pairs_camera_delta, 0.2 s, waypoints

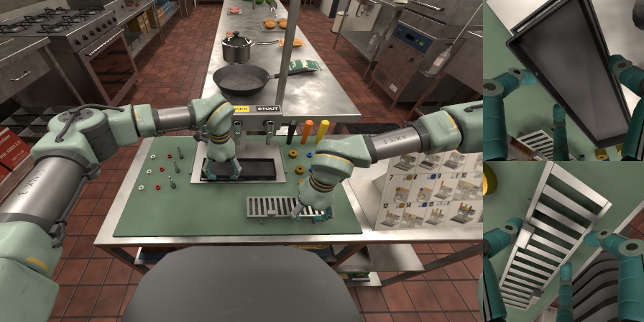R 195 153 591, 0 66 75, 0 75 -66, 68, tips 0 -60 146, 27 20 145, -27 20 145. L -62 33 678, 0 67 74, -1 -74 67, 81, tips 0 64 146, 31 -26 145, -31 -25 145. Base. Head 0 48. Camera 1383, 0 -67 -75

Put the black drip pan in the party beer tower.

R: position x=+0 y=+0 z=+0 rotation rx=+0.0 ry=+0.1 rz=+0.0 grip=-15 thumb thumb_x=+0 thumb_y=+28 thumb_z=-2 index index_x=-2 index_y=-18 index_z=-4 middle middle_x=+1 middle_y=-18 middle_z=-4 | L: position x=-1 y=+1 z=+5 rotation rx=+0.1 ry=+0.2 rz=-0.1 grip=-15 thumb thumb_x=+1 thumb_y=-27 thumb_z=-1 index index_x=-13 index_y=+17 index_z=-4 middle middle_x=+11 middle_y=+17 middle_z=-4 | base forward=+0 left=+0 turn_left=+0.0
